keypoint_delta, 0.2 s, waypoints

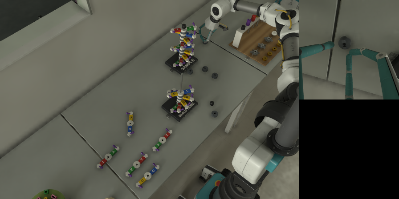R 272 1130 1176, -16 95 25, -86 0 -52, 27, tips 0 -46 200, 6 3 200, -6 3 200. Base. Camera 1936, -5 84 55, 100 6 0

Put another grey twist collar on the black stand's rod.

R499511499502500501501500502t500500500i500500500m501500500 B500500500
